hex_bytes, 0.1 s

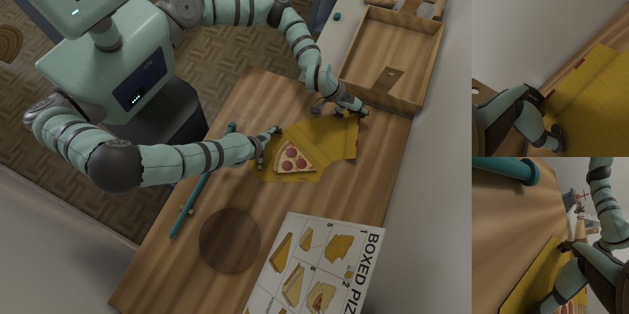R 57 730 302, 39 90 -18, 46 -2 89, 81, tips 12 -31 89, 18 110 90, 4 111 91. L 321 721 412, 23 97 -6, -94 23 25, 23, tips 12 -16 90, 13 -67 91, 5 -36 62. Base. Camera 1548, -7 93 36, 100 8 0

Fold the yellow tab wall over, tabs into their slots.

80080080080080080000080080080080080080080080080080D8427D28927FD7FFB1B80B80E800800800800800800800800800800
